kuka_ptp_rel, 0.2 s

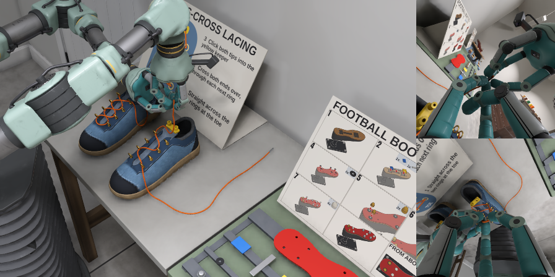R joints 119 -5 -107 41 -95 118 -50, 581 35 238, 1 6 -100, -58 -81 -6, 11, tips 0 -13 147, 12 7 146, -12 7 147. L joints 91 51 -100 117 -46 -21 -38, 574 55 220, 59 -80 8, -6 6 100, 10, tips 0 -29 102, 4 -2 144, -6 -2 144. Torso joints 204. Base. Camera 543 -878 1000, 9 71 -70, 99 -13 0

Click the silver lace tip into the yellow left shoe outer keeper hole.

R: PTP_REL {A1 -0.68, A2 2.27, A3 2.35, A4 2.65, A5 1.23, A6 -2.58, A7 -2.87}
R: GRIP(10.8)
L: PTP_REL {A1 -0.06, A2 0.05, A3 0.06, A4 0.00, A5 -0.09, A6 0.05, A7 0.05}
L: GRIP(17.1)
